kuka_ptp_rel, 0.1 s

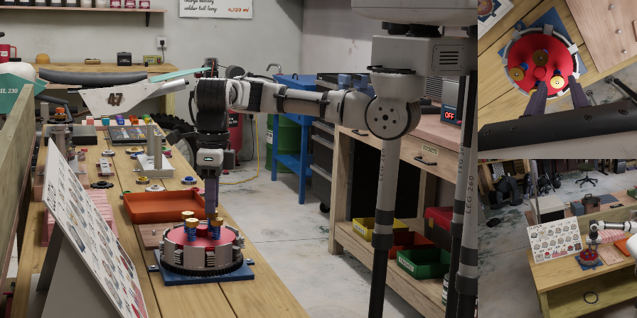R joints 56 92 -82 113 95 -96 -91, 690 8 124, 0 0 -100, -51 -86 0, 37. Torso joints 667. Base. Camera 1221 1221 511, -43 -88 -22, -90 43 2

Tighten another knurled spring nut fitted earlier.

PTP_REL {A1 0.00, A2 -0.43, A3 -0.32, A4 0.01, A5 -0.47, A6 0.11, A7 -1.81}
